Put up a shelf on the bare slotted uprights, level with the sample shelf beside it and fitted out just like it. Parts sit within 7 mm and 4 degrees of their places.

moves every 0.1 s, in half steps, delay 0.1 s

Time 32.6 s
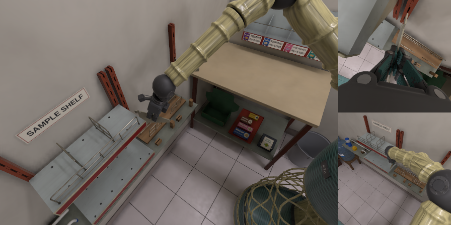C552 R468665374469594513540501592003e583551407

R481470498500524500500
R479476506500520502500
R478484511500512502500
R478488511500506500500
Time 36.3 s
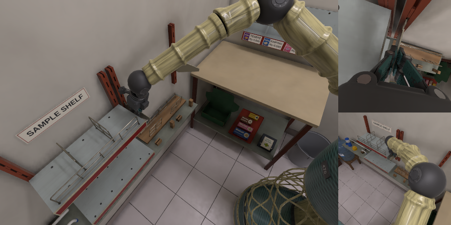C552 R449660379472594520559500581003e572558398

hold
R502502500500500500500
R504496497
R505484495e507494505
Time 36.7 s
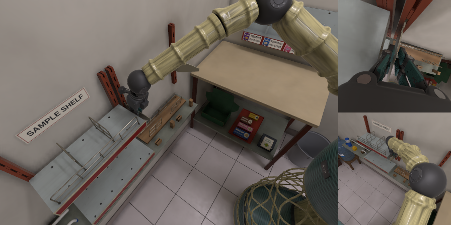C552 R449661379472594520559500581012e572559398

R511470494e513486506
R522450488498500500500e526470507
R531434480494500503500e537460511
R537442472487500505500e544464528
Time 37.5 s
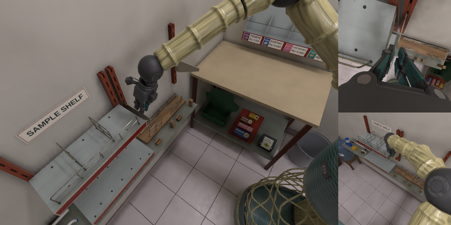C552 R460646371467594506558515580012e585549408

R551500457462502512500
R548502456462504512500
R546506454462506512500e543522565
R539512450463508511500e530524551
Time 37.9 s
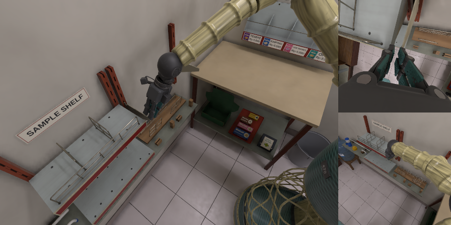C552 R471646362458589481556542571012e596550422

R530522445463510511500
R516534436464514513500
R507542431468518512500
R499544435473518509500
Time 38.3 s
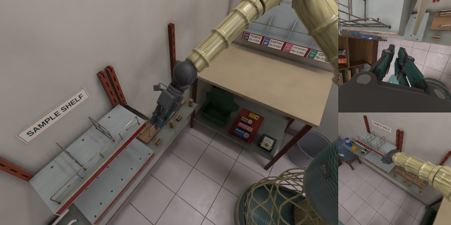C552 R477650351448577463557563553012e600553428

R495542442479518508500
R492540451481518508500
R489540455485520507500
R484538460487522507500e453464363
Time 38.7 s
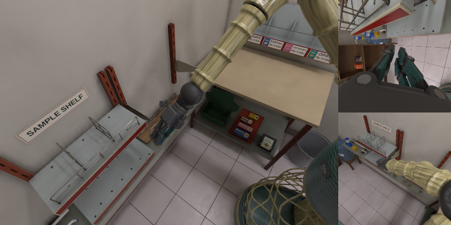C552 R476659339438566458558575533012e592542408

R480542461489524506510e451486377
R472552461491528508500e442504373
R465560458494532509513e435518368
R462564452498536509500e434532370
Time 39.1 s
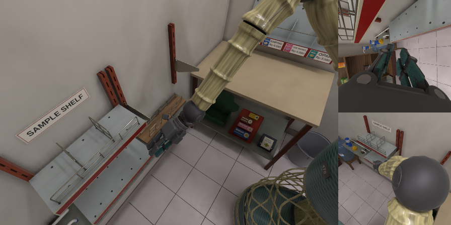C552 R472668330428560464558580515022e582539381

R462566454500538508508e439544377
R465566456502540508500e443552379
R463564456504540507506e450556381
R465560458505540507500e456560390
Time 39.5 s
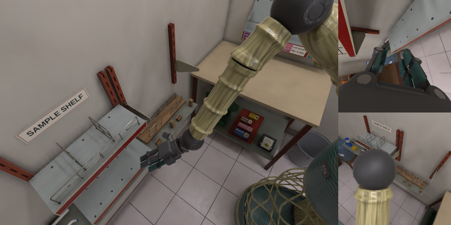C552 R464682321417554485555584499037e568547355

R470554461505536505500e460562412
R483534475505522503500e471546475
R496512489e479528541
R502502500500502500500e484522573
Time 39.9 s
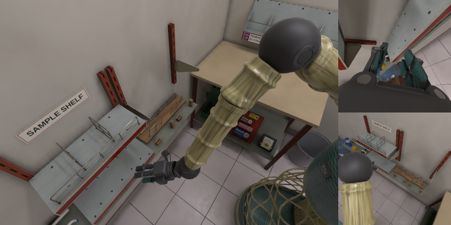C552 R457693314414551507550586489043e560559340

Re487522580
Re488528582
Re487532580
Re489534578
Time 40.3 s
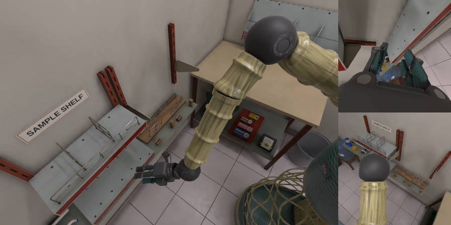C552 R458693313414551509550586489043e557564355

Re491538577
Re491546577
Re492548575
Re494550571
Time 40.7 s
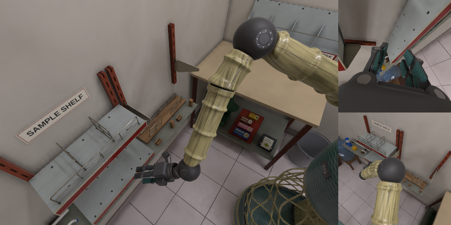C552 R458693313414551508550586489043e555572372

Re495552570
Re497556566
R500500500e498560564
Re500562561
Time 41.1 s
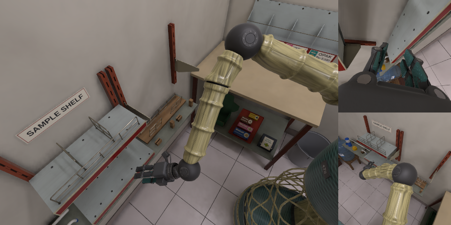C552 R458693314415551508550586489043e554583386

R493510493500508502506e488562523
R480532482503524504500e470556459
R473548467505534503500e456558413
R472550463507538503500e458558398
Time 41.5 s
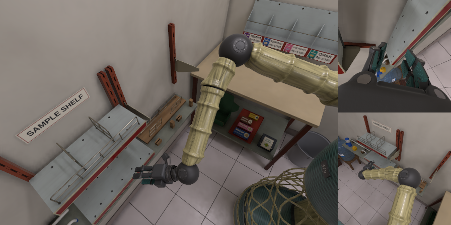C552 R456696312415550515549586485049e551596389

R478544470507538503500e464558401
R480538473504536501500
R483532475504532501500
R488526478504526501500
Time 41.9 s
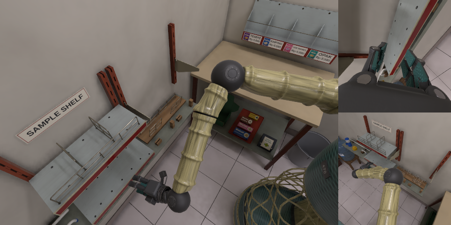C552 R450706306422548540542587477049e543608370

R493518485502518502500
R495510493500510502500
R497506496500506500500
hold
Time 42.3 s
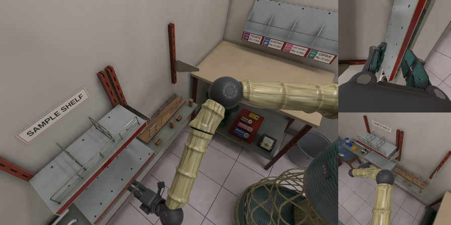C552 R448710303428547551538588472049e541615359

R500500498
hold
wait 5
R498500500
hold
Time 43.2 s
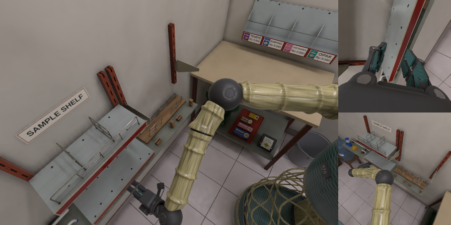C552 R448710302429547552538588472049e541616358

hold
hold
R496512503505500507500
R489526508511500514500
R482546512516500521500
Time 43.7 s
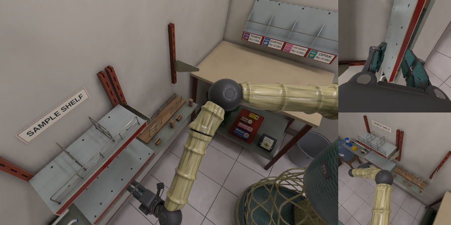C552 R447711303428545553536589473049e541617358

R477554517522500528500
R477560517525500532500
R475556517523500532500e502596457
R473550518520500527500e506606476
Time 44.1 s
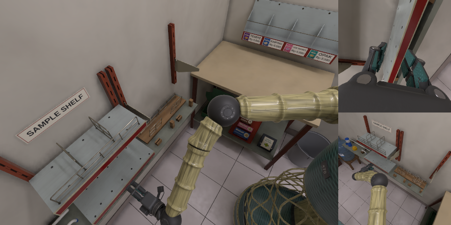C552 R442724306421519558516598489049e540635346

R470542522516500521500e508590480
R467528527511500516500
R463516528508500511500
R461506530
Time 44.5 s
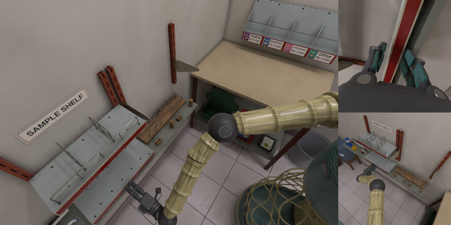C552 R436731311420503560502600499049e542648343

R461500530
R463494528
R470492522
R477492517
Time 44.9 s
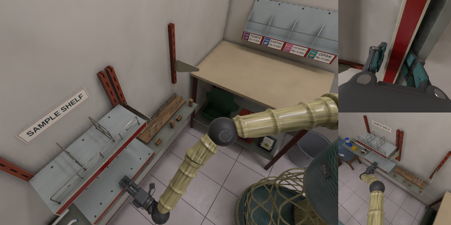C552 R428732317420500560500600500049e542652342

R482494514
R489496508
hold
hold
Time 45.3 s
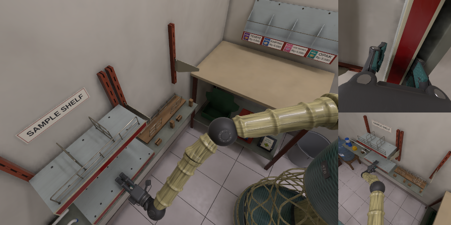C552 R424730320420500560501600500049e542653343

R500498500500498500460
R500498500500500500460
R500498500500500500460
R502500498500500500462
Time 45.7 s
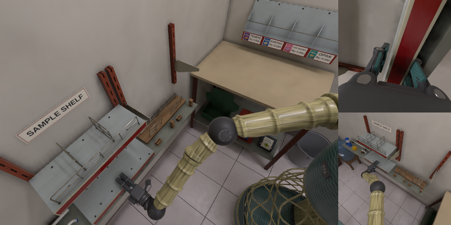C552 R424730320420500560501600500027e542652343

hold
hold
hold
hold
R504488497
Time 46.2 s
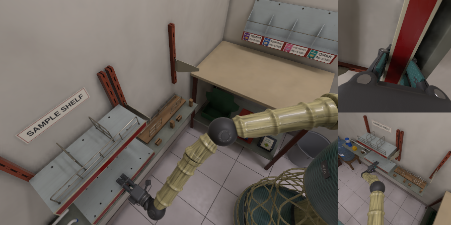C552 R424730320420500560500600501020e542653343

R506474497
R511450496
R522434496500498502500
R537422493501494504500
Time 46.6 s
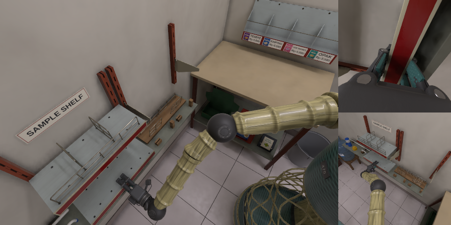C552 R425726319420502559502600500021e541647345

R551420492501492504500
R563422498503492504500
R571426508503490506500
R575440528503488506500
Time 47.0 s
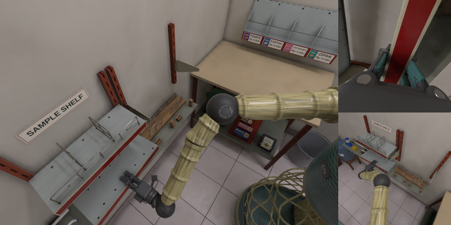C552 R436711317416502554502600499021e540627354

R576456546503486504500
R576470565502486502500
R576478577501486504500
R577480581501486504500
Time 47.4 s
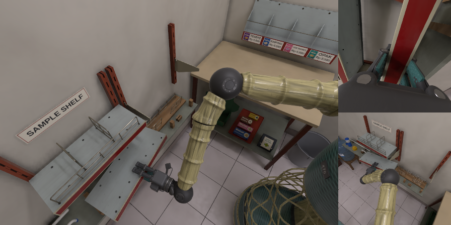C552 R452702326410502544502600499021e543609369

R577482581503486504500
R575480581503486504500
R575482581503486504500
R575482581500486502500
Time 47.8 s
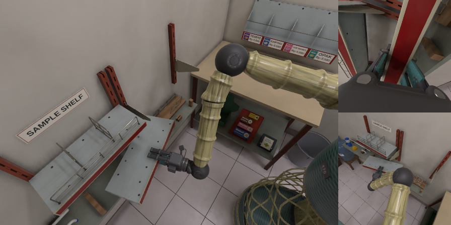C552 R469698342405501532501600499021e550598387

R574482583500486502500
R574480583501486504500
R574480583503488504500e545462562
R572480584503488504500e549462562
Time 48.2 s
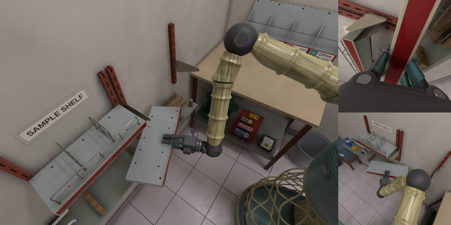C552 R487695361402501518501600499021e562585406

R570480584501486504500e550464559
R567476583501488504500
R563470579501490504500
R554460567500492502500
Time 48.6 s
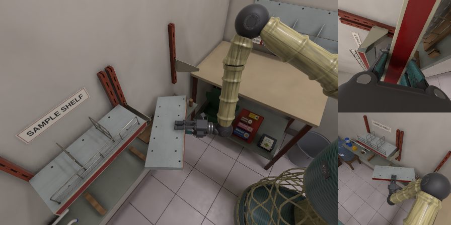C552 R500691377400501508501600500021e571579416

R546448558500492502500
R538434548501494504500
R530426537501496504500e564434516
R519414525501498504500e565424501
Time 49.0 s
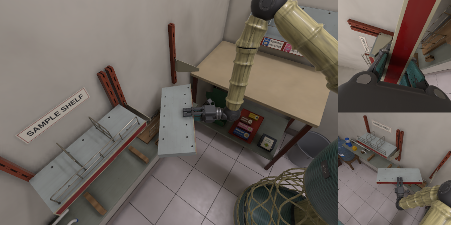C552 R510681389400502501502600499021e585566425

R511402512e570420494
R505390503e577414487
R502386500e577414479
R498390500501502504500e577422475
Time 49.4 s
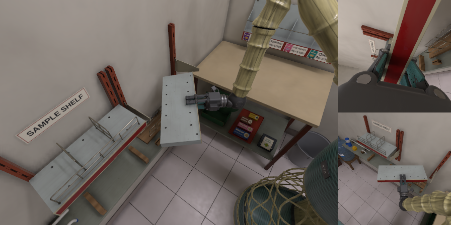C552 R513662393400502500502600500021e601548424

R498400502501506504500e568432472
R500422512501512504500e550450474
R500444520501518504500e532466477
R500470533501524504500e508484480
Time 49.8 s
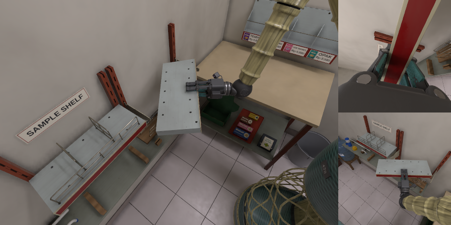C552 R513641395400502507502600500021e617530416

R499490539501528504500e484498483
R494504542501532504500e466508484
R489512539500532502500e458516482
R480514532500530502500e451518479
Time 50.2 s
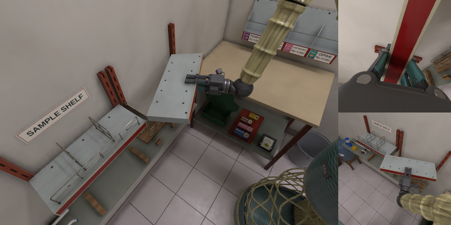C552 R513639402404501527501600500021e614529412

R472512524500528502500
R462510514500526502500
R456508507502524502500
R458508502502518502500
